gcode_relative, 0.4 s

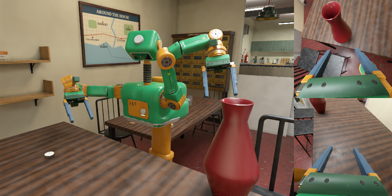R 406 -74 148, 26 77 -58, 95 -31 1, 70. L 187 419 280, 48 31 -82, 33 -93 -16, 80. Camera 871 628 414, -77 -59 -22, -61 79 0

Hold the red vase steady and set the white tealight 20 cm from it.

T1 G91 G1 X38.0 Y-35.9 Z-33.2 A-0.2 B0.8 C-15.5 S69.0
T2 G91 G1 X40.6 Y17.0 Z12.0 A-1.7 B-6.2 C7.7 S80.0
